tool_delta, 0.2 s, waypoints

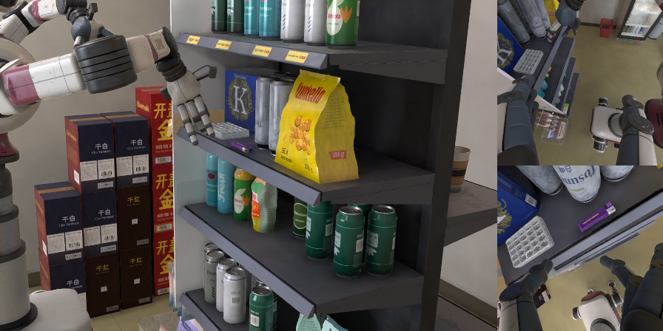R -107 308 1528, 45 85 28, 7 28 -96, 73, tips 0 -52 145, 23 103 129, 0 38 147, -23 103 129. L -411 169 1728, 50 64 -59, -79 7 -60, 126, tips 0 76 145, 23 -74 147, 0 -74 147, -23 -74 147. Camera 630, 0 27 96, 100 -2 0

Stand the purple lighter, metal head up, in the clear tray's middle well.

R506509508503489522488t500510500i500500500m500496500r500500500 L500500500
